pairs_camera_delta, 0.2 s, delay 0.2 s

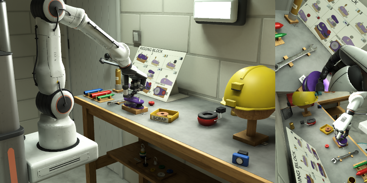R -33 32 1682, 0 96 26, 52 -22 82, 2, tips 26 50 154, 26 83 156, 9 64 89, -15 61 80, -31 60 72. Base. Camera 533, -1 -96 -26

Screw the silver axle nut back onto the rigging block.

position x=-1 y=+2 z=-1 rotation rx=-0.4 ry=+13.2 rz=+3.2 grip=-2 thumb thumb_x=+1 thumb_y=+7 thumb_z=-3 index index_x=+1 index_y=-7 index_z=-3 middle middle_x=+0 middle_y=+0 middle_z=+0 ring ring_x=+1 ring_y=+0 ring_z=-1 little little_x=+1 little_y=+0 little_z=+0 | base forward=+0 left=+0 turn_left=+0.0
